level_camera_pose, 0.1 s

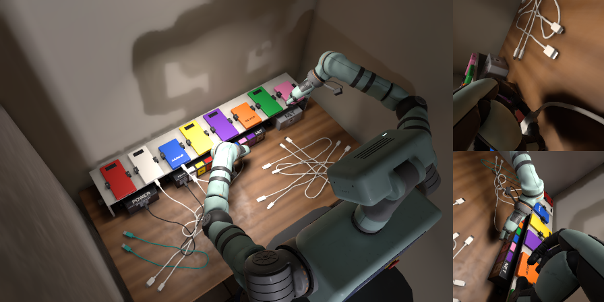R 275 1031 864, -3 100 8, -94 0 -33, 11, tips 14 22 90, 14 56 91, 5 37 63. L 83 1246 773, -13 96 25, -83 3 -56, 6, tips 14 -26 90, 15 -51 91, 6 -38 52. Base. Camera 2074, 2 84 54, 100 -2 0
R569758466497600508406500467011t500500500i500500500m500500500 L521812443487596525417503444006t500500500i500500500m500500500 B500500500

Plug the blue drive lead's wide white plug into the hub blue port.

L520811444487596525417503444000t500495498i501506496
